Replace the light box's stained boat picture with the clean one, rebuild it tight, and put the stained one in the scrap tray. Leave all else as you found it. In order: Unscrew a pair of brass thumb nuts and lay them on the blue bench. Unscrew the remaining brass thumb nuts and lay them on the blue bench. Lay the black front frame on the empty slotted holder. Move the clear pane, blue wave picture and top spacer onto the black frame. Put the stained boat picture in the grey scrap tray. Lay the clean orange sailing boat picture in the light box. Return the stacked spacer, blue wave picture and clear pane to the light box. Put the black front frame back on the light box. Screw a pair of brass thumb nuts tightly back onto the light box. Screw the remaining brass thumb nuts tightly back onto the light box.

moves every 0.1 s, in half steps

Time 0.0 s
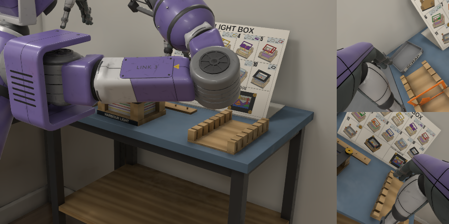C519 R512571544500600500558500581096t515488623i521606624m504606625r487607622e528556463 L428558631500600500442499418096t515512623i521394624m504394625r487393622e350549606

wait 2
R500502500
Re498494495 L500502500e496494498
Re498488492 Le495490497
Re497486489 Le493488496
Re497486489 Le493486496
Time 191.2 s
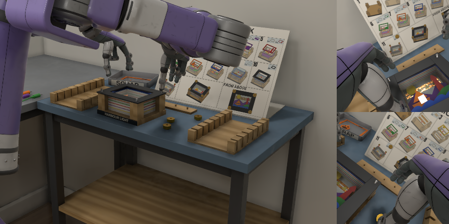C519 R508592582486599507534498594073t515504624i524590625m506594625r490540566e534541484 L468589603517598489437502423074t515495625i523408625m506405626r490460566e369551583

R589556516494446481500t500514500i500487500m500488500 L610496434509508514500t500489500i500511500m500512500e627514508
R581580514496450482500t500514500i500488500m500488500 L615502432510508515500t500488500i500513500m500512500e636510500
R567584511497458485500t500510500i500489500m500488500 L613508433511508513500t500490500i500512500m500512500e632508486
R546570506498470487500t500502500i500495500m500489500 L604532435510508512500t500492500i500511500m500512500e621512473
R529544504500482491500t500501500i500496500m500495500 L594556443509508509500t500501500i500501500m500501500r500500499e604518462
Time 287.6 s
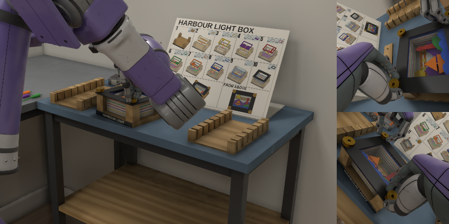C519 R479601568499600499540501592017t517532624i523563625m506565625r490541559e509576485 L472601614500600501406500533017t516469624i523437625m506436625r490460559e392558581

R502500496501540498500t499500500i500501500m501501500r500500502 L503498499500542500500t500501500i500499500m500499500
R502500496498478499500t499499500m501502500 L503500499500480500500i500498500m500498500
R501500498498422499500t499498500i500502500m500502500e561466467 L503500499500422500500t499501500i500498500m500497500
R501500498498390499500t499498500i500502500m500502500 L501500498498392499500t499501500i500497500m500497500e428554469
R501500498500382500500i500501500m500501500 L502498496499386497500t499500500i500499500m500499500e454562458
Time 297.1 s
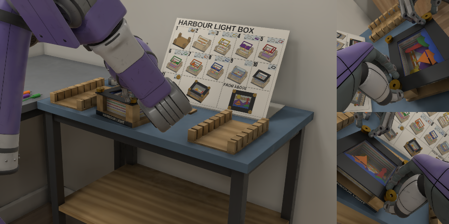C519 R479601567500600500557500582022t515530624i525565625m506568625r490540559e504578488 L472601614500600500414500551023t517472625i523435625m506434625r490459560e398555582

R500500500499420502500e563468463 L500502500500420500500t499502499m500498500
R500500500500394500500 L499500497500394500500e427552471
R501498498502382501500t500498500i500502500r500500503 L499498497499386497500t499502500i500498500m500499500r500500502e450562458
R501500498501384503500t500499500i500499500m500499500r500500505 L500498500499386497500t499500500i500501500m500501500r500501504
R502498501501382503500i500499500r500500505 L502500501499382497500i500500501r500501504
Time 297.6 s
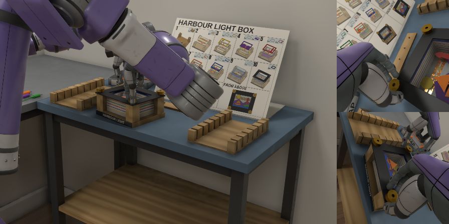C519 R479601567501600499472501596026t515527624i524568625m506569625r490540561e521567480 L472601614499600500406499466028t516475624i523432625m506432625r490460562e384568574

R501498503499382502500t500503501i500496500m500495500r500500505 L502500501501382498500t499496500i500503500m501504500r500500504
R501498503500384504500i500496500 L501500498500382500500t500496500i500504500m501504500
R499498502500400504500i500496500m500495500 L500500500500400500500t500496500i500505500m500504500
R500496500501438503500t500501500i499500500m500499500 L500500500500438500500t500496500m500503500
R500498500500492500500t500505498i500499499m500499499r500500499 L500502500499490502500t500499500i500500499m500501500
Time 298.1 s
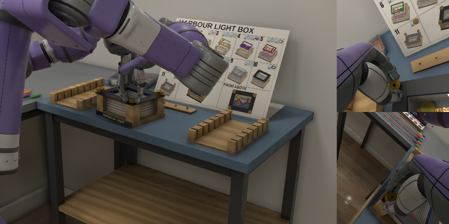C519 R479601567500600499408500538020t516529625i524563625m506564626r490540566e522558491 L472600614501600500468501405019t515471624i524437626m506436625r490460566e396576566

R500500500500554500500t500510497i499497499m500497498r500500497 L498502499501552503500t500495499i500501499m500503499r500500499
R498500499500596500500t500509497i500497499e504534441 L498502499501598503500t501491498i499503499m500504498r500500497
R498500499501614498500m500496498r500500497e485552442 L498502499499616502500t500490497i499504499m500505498
R499500502501616498500t501508498i500498499m499494498r500500497 L498502499499616502500t500490497i499506499m500506498r500500497
R499500502501618498500 L499502502500618500500r500500497
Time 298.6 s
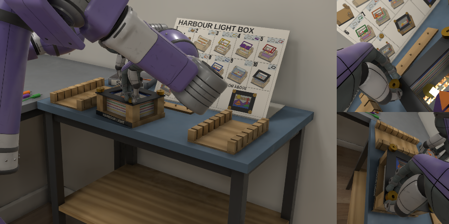C519 R479601567500600499461501592017t515532623i524562624m507565625r490540562e521567480 L472601614499600500411499455017t516469624i523437625m506436625r490459563e385569573

R502500501501616498500i499496499m499493498r500500497 L499502502498618499500
R502498501501618498500r500500497 L499502502498618499500r500500497
R503498499501616498500t501505498i499497499m500494498r500500498e428542546 L502502501500614500500t499493498i500503499m500504499
R503498499501582498500t500502500i500499500m500498500r500500501 L502500501500580500500t500497500i500501500m500501500r500500501
R504500497499528497500t499500500i500500499m500500499r500500502 L500500500498530499500t499500500i500499500m500499500
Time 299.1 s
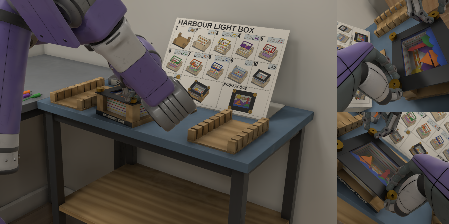C519 R479601568499600500553500585017t516532623i523563625m506566625r490540559e506578487 L472601614500600501411500546017t517470624i524438625m507437625r490459560e396557581

R504500497499464497500t499499500i500501500m500501500 L500500500500464500500t499501500i500498500m500498500
R501500498498408499500t499498500i500501500m500502500 L501502498500410500500t499501500i500498500m500498500
R501500498498384499500t499498500i500502500m500503500e582446460 L501500498500386500500t500502500i500498500m500497500e428552469
R501500498500380500500t499500500i500500499m500501500 L501498498499382497500t500501500m500499500
R503500499499380502500 L501498498499382497500
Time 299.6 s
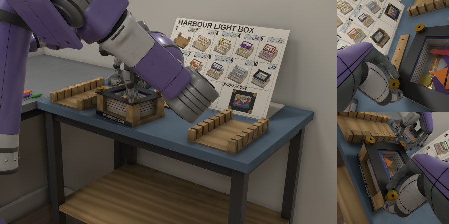C519 R479601567501600499486501599022t515530624i524565624m506569625r490540561e519569480 L472601614499600501402499478023t516472624i524435625m507434625r490459561e384566576

R502498501500380504500i500501501m500498500r500500505 L501500498499382497500t499498500i500502500m500502500r500500505
R502498501500382504500t500502500i500499501m500495500 L502500501499382497500t499499500i500501500m500501500
R504498502501382503500t500499500 L502500501500382500500t499495499i500502499m499503499r500500503
R501498503501414503500i500496500m501500500 L500500500500414500500t500491498i499504499m499504498r500500497
R499498502501456503500t500501500i500501500m500499499 L500500500500456500500t501489497i499505499m500505498r500500497
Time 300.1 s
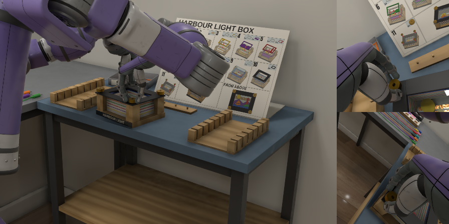C519 R479601567500600499409501542021t515529624i524564625m506565626r490540566e523558490 L472601614501600500464500407019t515470624i524437625m506435625r490460565e394575567

R498500499500516500500t500507499i500499500m500497499r500500499 L500500500501518503500r500500497
R500500500501574498500t501511497i499498499m500495498r500500497 L500500500501576503500m500505499r500500497
R498500499500608500500t501512497i499496499m500495498e500542436 L500500500501608503500t500490498i500504499
R497500501500616500500i499496499m500494498r500500497e478556448 L498500499500616500500r500500497
R499500502500618500500m499493498r500500497 L500502500500618500500r500500497
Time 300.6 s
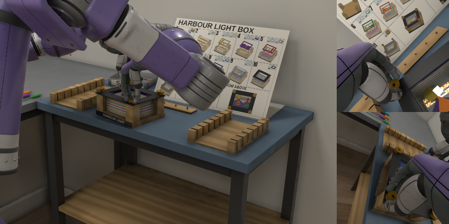C519 R479601567500600498449502586017t514532624i523563625m507565625r490540563e522565481 L472601614499600501418500443017t516469624i524438625m506436625r490460560e385570573

R499498502501618498500 L500502500498618499500
R500500500501618498500i500497499r500500497 L500502500497618501500r500499498
R502500501501616498500m500492497r500500497e432548534 L501502503500616500500
R503498499501604498500t501505499i500498500m500495499r500500499 L502500501500602500500t500494498i499502499m500503499
R501498498501566498500t500501500i500499500m500499500r500500501e457518534 L503500499498564499500t500499500i500501500m500501500r500501501
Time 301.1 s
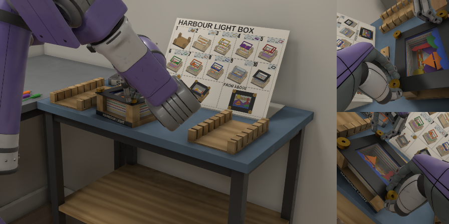C519 R479601568499600500547501589017t515532624i524563625m506565626r490540558e507577486 L472601614500600501409500541017t516469624i524437625m506436625r490459557e394557582

R501498498499510497500t499499500i499500500m500501500r500500502 L503500499498510499500t499501500i500499500m500499500
R504500497499448497500t500498500i499501500m500501500 L501500498500448500500t499501500i500498500m500498500
R504502497498404499500t500502500i500499500m500497499r500500506 L501502498500404500500t499501500i500497500m500497500
R501500498499386502500t501507498i500496499m500494498r500500504 L502500496500386500500t500502500i500497500m500497500e442560460
R500498500501392503500t501512497i500493498m500493497r499501500 L501498498499394497500
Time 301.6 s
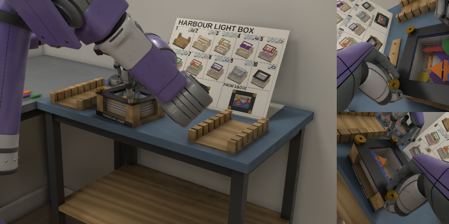C519 R479601567501600499502501600019t515531624i524565626m506566626r490540564e516571481 L472601614499600500400499495023t516472625i524435625m506434625r490460558e386564578

R500498500501428503500i499493498r500500497 L502498501499428497500m500499500
R500498500502478501500m500494498r500500497 L499500502501478498500r500500501
R498498499500540500500t499508498i499495499m500495499r500500497 L498502499500542500500t500501500r500500504e509488509
R498498499500590500500i499496499m500496499 L498502499499590502500r500500505
R499500502500614500500m500495498r500501497 L501498503499612502500t499501500i500499500r500500505
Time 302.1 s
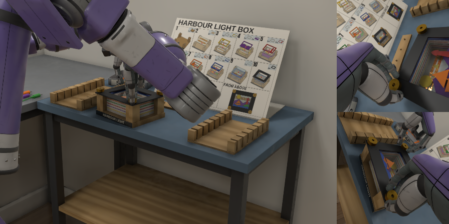C519 R479601567500600499501501600017t514532624i524563625m506566626r490541559e516571481 L472601614499600500400499495025t516473625i524434625m506433625r490460562e386565577

R502500501501616498500t501506498i499496499m500495498e424546546 L501500503500614500500r500500504
R503498499501582498500t501502500i500499500m500498500r500500501 L503498499501580498500
R503498499501540498500t502500500i500501500m500501500 L501498498501538498500
Rt502499500i500502500
Rt501499500i500502500m500502500
